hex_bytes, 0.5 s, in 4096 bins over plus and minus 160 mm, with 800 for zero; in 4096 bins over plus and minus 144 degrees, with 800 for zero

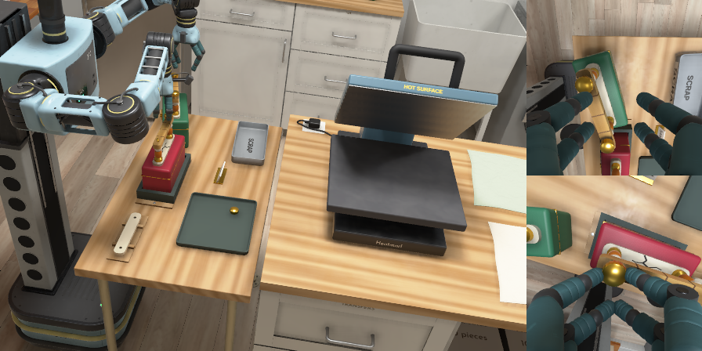R -225 880 1390, 0 100 0, 22 0 -98, 18, tips 19 -17 131, 19 17 131, -19 6 127, -19 -6 127. L -182 836 1639, 0 100 0, 99 0 -13, 44, tips 19 30 131, 19 -30 131, -19 -30 131, -19 30 131. Base. Camera 1090, 5 61 79, 100 -9 0

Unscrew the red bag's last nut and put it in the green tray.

87B8D18047FE80048EF9A8008008007F38018008008008008008008008008008008008008009B9800800800800800800800800800800800800800800800
